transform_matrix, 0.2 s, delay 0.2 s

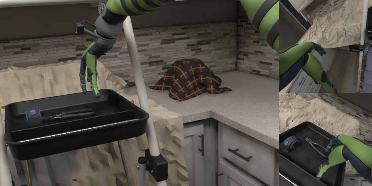R 740 -564 1138, 4 17 -98, 80 -59 -8, 53, tips 15 -7 143, 15 89 144, 7 33 81. L 671 -6 1215, 0 0 -100, -100 0 0, 118, tips 15 27 141, 23 -110 144, 6 -110 144. Camera 241 217 1359, 39 -89 -25, -92 -39 -6
right matrix: 0.594 0.803 0.036 0.740 0.788 -0.591 0.175 -0.564 0.162 -0.076 -0.984 1.138; gripper: 0.053; thumb: 0.015 -0.007 0.143; index: 0.015 0.089 0.144; middle: 0.007 0.033 0.081
left matrix: 0.000 -1.000 -0.001 0.671 -1.000 0.000 0.002 -0.006 -0.002 0.001 -1.000 1.215; gripper: 0.118; thumb: 0.015 0.027 0.141; index: 0.023 -0.110 0.144; middle: 0.006 -0.110 0.144

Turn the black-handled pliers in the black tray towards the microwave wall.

right matrix: 0.723 0.681 0.121 0.822 0.662 -0.732 0.161 -0.576 0.198 -0.036 -0.980 1.106; thumb: 0.015 -0.008 0.143; index: 0.015 0.090 0.144; middle: 0.007 0.033 0.082
left matrix: 0.000 -1.000 -0.001 0.671 -1.000 0.000 0.001 -0.005 -0.001 0.001 -1.000 1.215
